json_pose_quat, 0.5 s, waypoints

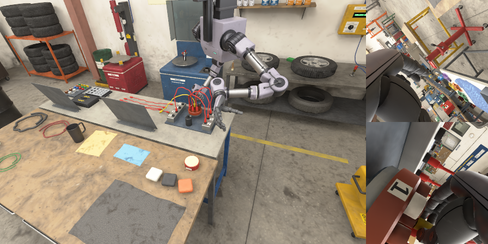R 180 -83 117, 86 50 -13, -50 86 0, 11, tips 13 34 124, 22 60 125, 5 61 125, -12 43 56, -28 40 51. L 318 586 446, -25 95 -18, -93 -19 30, 96, tips 15 12 123, 26 -105 124, 5 -106 125, -16 -106 122, -40 -102 103. Base. Camera 797 1165 1019, -29 -74 -61, -90 42 -8
{"right": {"position": [0.180, -0.083, 0.117], "rotation": [0.638, -0.194, 0.725, 0.174], "gripper": 0.011, "thumb": [0.013, 0.034, 0.124], "index": [0.022, 0.060, 0.125], "middle": [0.005, 0.061, 0.125], "ring": [-0.012, 0.043, 0.056], "little": [-0.028, 0.040, 0.051]}, "left": {"position": [0.318, 0.586, 0.446], "rotation": [0.307, -0.527, 0.557, 0.563], "gripper": 0.096, "thumb": [0.015, 0.012, 0.123], "index": [0.026, -0.105, 0.124], "middle": [0.005, -0.106, 0.125], "ring": [-0.016, -0.106, 0.122], "little": [-0.040, -0.102, 0.103]}, "base": [0.000, 0.000, 0.000]}

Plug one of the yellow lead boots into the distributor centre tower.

{"right": {"position": [0.181, -0.082, 0.117], "rotation": [0.634, -0.196, 0.728, 0.170], "gripper": 0.000, "thumb": [0.019, 0.065, 0.109], "index": [0.021, 0.043, 0.118], "middle": [0.005, 0.046, 0.117], "little": [-0.027, 0.040, 0.051]}, "left": {"position": [0.318, 0.585, 0.446]}}
